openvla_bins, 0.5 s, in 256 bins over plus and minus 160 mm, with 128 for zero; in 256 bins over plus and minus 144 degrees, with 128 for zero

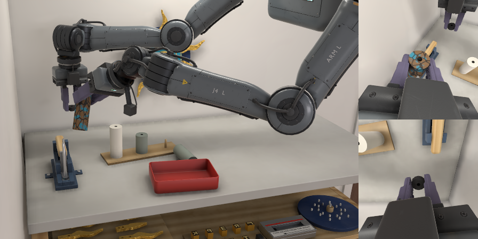R -329 -42 1352, -3 93 35, -88 14 -46, 25. L -244 -56 1143, -74 36 57, 63 7 77, 37. Base. Camera 609, 3 -94 -35

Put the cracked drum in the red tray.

128 128 128 128 128 128 26 176 140 139 108 144 136 27 128 128 128
